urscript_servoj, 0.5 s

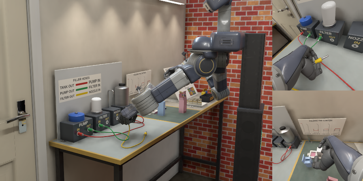R joints 82 44 -37 94 73 -92 13, 444 -418 229, 19 62 -76, 96 -29 0, 19, tips 17 23 106, 17 71 108, 6 43 74, -10 40 66, -21 39 60. L joints 35 57 -100 100 18 -87 124, 503 98 49, 20 -28 -94, -70 -71 6, 4, tips 18 -33 106, 18 -58 108, 6 -45 64, -10 -42 57, -22 -41 52. Torso joints 628. Base. Camera -215 1529 534, 41 -89 -18, -91 -42 1
servoj([1.4332, 0.7683, -0.6388, 1.6484, 1.2821, -1.6013, 0.2257]) # right
rq_move(206) # right
set_thumb([0.017, 0.023, 0.106]) # right
set_index([0.017, 0.071, 0.108]) # right
set_middle([0.006, 0.043, 0.074]) # right
set_ring([-0.010, 0.040, 0.066]) # right
set_little([-0.021, 0.039, 0.060]) # right
servoj([0.6072, 1.0024, -1.7465, 1.7461, 0.3112, -1.5136, 2.1571]) # left
rq_move(245) # left
set_thumb([0.018, -0.033, 0.106]) # left
set_index([0.018, -0.058, 0.108]) # left
set_middle([0.006, -0.045, 0.064]) # left
set_ring([-0.010, -0.042, 0.057]) # left
set_little([-0.022, -0.041, 0.052]) # left
set_torso([0.628])
set_base([0.000, 0.000, 0.0000])

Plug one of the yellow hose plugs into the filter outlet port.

servoj([1.4335, 0.7689, -0.6383, 1.6485, 1.2831, -1.6021, 0.2260]) # right
rq_move(205) # right
set_thumb([0.017, 0.023, 0.107]) # right
set_ring([-0.010, 0.041, 0.066]) # right
servoj([0.3673, 0.9753, -1.5433, 1.4845, 0.3671, -1.6777, 2.3708]) # left
rq_move(253) # left
set_thumb([0.018, -0.034, 0.105]) # left
set_index([0.019, -0.054, 0.105]) # left
set_ring([-0.010, -0.041, 0.058]) # left
set_little([-0.021, -0.041, 0.052]) # left
set_base([0.000, 0.000, -0.0002])
